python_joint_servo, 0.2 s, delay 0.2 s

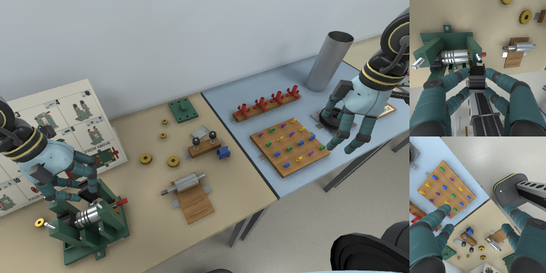R joints 107 99 -92 126 -83 104 58, 332 -398 1130, 0 0 -100, -87 50 0, 83, tips 19 -50 131, 19 50 131, -19 50 131, -19 -50 131. L joints 91 63 -91 119 -76 83 -26, 386 182 1064, -13 -23 -97, 17 -96 20, 19, tips 19 17 130, 19 -19 131, -19 -18 131, -19 17 130. Torso joints 790. Base. Camera 126 -21 1484, 60 -17 -78, -28 -96 0
right.servo_j([1.873, 1.729, -1.599, 2.199, -1.447, 1.812, 1.010])
right.gripper.move(0.083)
right.move_thumb(0.019, -0.050, 0.131)
right.move_index(0.019, 0.050, 0.131)
right.move_middle(-0.019, 0.050, 0.131)
right.move_ring(-0.019, -0.050, 0.131)
left.servo_j([1.581, 1.106, -1.587, 2.080, -1.331, 1.448, -0.456])
left.gripper.move(0.019)
left.move_thumb(0.019, 0.017, 0.130)
left.move_index(0.019, -0.019, 0.131)
left.move_middle(-0.019, -0.018, 0.131)
left.move_ring(-0.019, 0.017, 0.130)
torso.move(0.790)
base.move(0.000, 0.000, 0.000)

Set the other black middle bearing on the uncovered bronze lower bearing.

right.servo_j([1.873, 1.730, -1.599, 2.199, -1.447, 1.812, 1.009])
right.gripper.move(0.084)
left.servo_j([1.581, 1.073, -1.605, 2.097, -1.398, 1.456, -0.413])
left.gripper.move(0.004)
left.move_thumb(0.019, -0.016, 0.111)
left.move_index(0.019, 0.030, 0.089)
left.move_middle(-0.019, 0.030, 0.091)
left.move_ring(-0.019, -0.029, 0.094)
